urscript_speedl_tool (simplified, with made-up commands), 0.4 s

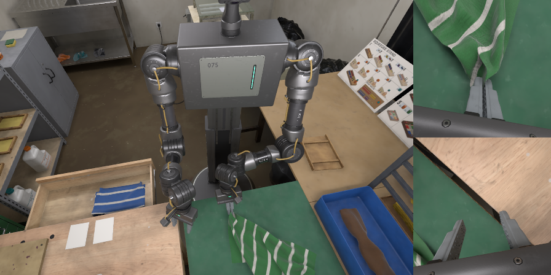R -132 900 283, -10 97 -24, -91 0 41, 55. L 70 993 377, 9 91 -41, -98 1 -19, 2. Base. Camera 1864, -3 77 63, 100 4 0

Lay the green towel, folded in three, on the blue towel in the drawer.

right: speedl(in_tool([0.001, -0.163, 0.046, 0.16, 0.20, -0.54]), a=5)
right: rq_move(134)
left: speedl(in_tool([-0.010, -0.092, -0.013, -0.12, -0.14, 0.26]), a=5)
left: rq_move(255)
set_base([0.000, 0.000, 0.000])
